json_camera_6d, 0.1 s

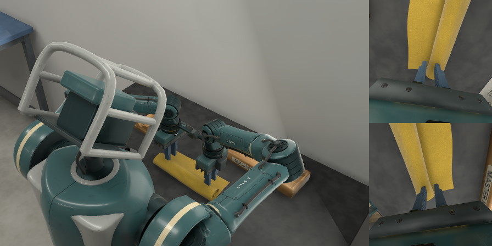R 86 185 1346, -2 77 64, 65 -47 59, 20. L -49 110 1434, -2 77 64, -66 47 -59, 20. Base. Camera 1050, 1 -77 -64
{"right": {"position": [0.086, 0.185, 1.346], "rotation": [-0.756, -0.427, 0.496, 0.654, -0.473, 0.590], "gripper": 0.020}, "left": {"position": [-0.049, 0.110, 1.434], "rotation": [0.752, 0.429, -0.499, -0.658, 0.469, -0.589], "gripper": 0.020}, "base": [0.000, 0.000, 0.000]}

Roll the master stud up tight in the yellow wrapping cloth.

{"right": {"position": [0.088, 0.188, 1.351], "rotation": [-0.756, -0.426, 0.497, 0.654, -0.474, 0.590], "gripper": 0.020}, "left": {"position": [-0.050, 0.108, 1.434], "rotation": [0.753, 0.432, -0.497, -0.658, 0.471, -0.588], "gripper": 0.020}, "base": [0.000, 0.000, 0.000]}
